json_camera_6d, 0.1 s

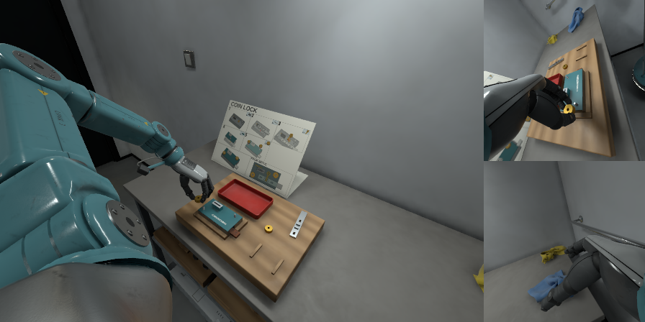R 443 344 104, -16 -2 99, 97 -18 15, 96, tips 15 -12 123, 21 106 124, 4 106 125. L -139 113 662, 0 83 55, -99 -6 10, 17, tips 15 -31 124, 24 -63 126, 6 -63 125. Base. Head 55 34. Camera 570, 0 -83 -55
{"right": {"position": [0.443, 0.344, 0.104], "rotation": [-0.171, -0.984, -0.051, 0.973, -0.177, 0.149], "gripper": 0.096, "thumb": [0.015, -0.012, 0.123], "index": [0.021, 0.106, 0.124], "middle": [0.004, 0.106, 0.125]}, "left": {"position": [-0.139, 0.113, 0.662], "rotation": [-0.117, 0.548, -0.828, -0.993, -0.064, 0.097], "gripper": 0.017, "thumb": [0.015, -0.031, 0.124], "index": [0.024, -0.063, 0.126], "middle": [0.006, -0.063, 0.125]}, "base": [0.000, 0.000, 0.000], "head": [0.953, 0.588]}

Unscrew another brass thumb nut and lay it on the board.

{"right": {"position": [0.443, 0.344, 0.104], "rotation": [-0.171, -0.984, -0.051, 0.973, -0.176, 0.149], "gripper": 0.096, "thumb": [0.015, -0.012, 0.123], "index": [0.021, 0.106, 0.124], "middle": [0.004, 0.106, 0.125]}, "left": {"position": [-0.151, 0.107, 0.670], "rotation": [0.162, 0.544, -0.823, -0.987, 0.090, -0.134], "gripper": 0.002, "thumb": [0.016, -0.046, 0.119], "index": [0.023, -0.055, 0.123], "middle": [0.006, -0.055, 0.122]}, "base": [0.000, 0.000, 0.000], "head": [0.952, 0.588]}
